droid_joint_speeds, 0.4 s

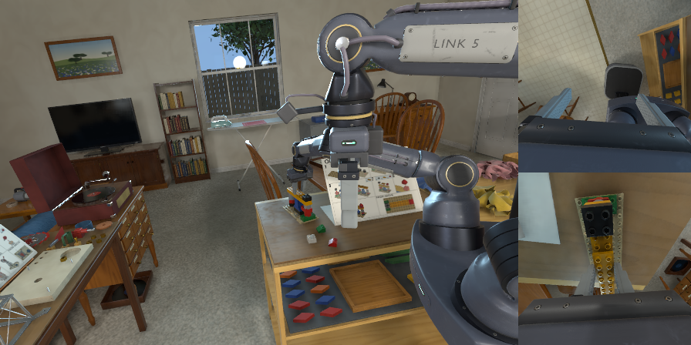R joints -6 73 -85 68 65 59 172, 566 -515 130, 16 -22 -96, 81 59 0, 31. L joints -1 -3 9 88 -19 98 8, 352 272 463, 0 0 -100, 0 -100 0, 110. Torso joints 577. Base. Camera 358 686 661, 29 -90 -33, -96 -27 -11

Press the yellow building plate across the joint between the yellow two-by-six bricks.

[-0.01, -0.01, 0.00, 0.03, 0.00, -0.01, -0.02, 1.00, 0.00, 0.00, 0.00, 0.00, 0.00, 0.00, 0.00, 0.00, 0.000, 0.000, 0.000, 0.000]
